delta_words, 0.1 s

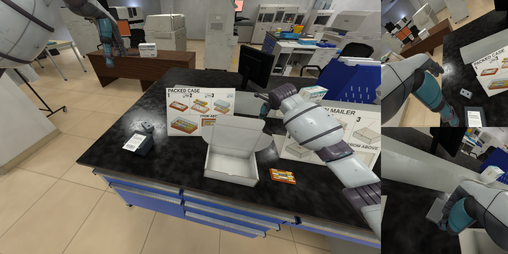R 437 509 646, -9 100 3, 56 3 83, 8, tips 21 38 153, 24 78 155, 8 54 93. L -279 134 543, 0 100 0, 9 0 -100, 119, tips 22 14 152, 30 -130 154, 6 -130 154. Base. Camera 622, 0 67 74, 100 0 0

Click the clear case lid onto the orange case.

R right 32 down 8 away 38 tipnear 1 cw 1 tipright 5 open 1t500500500i500500500m500499499 L right 0 tipaway 0 B500500500
